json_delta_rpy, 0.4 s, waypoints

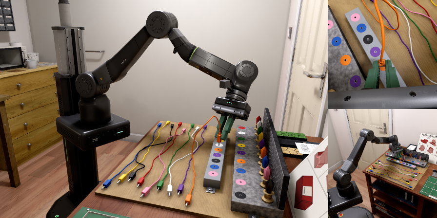R 704 99 84, 3 -57 -82, -100 -7 0, 11. Camera 1119 -547 407, -69 66 -30, 69 73 0

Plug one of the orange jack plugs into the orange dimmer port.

{"arm": {"position": {"x": -0.7, "y": 0.7, "z": -8.8}, "rotation": {"roll": 0.3, "pitch": -0.2, "yaw": 0.1}, "grip": 0.00}}
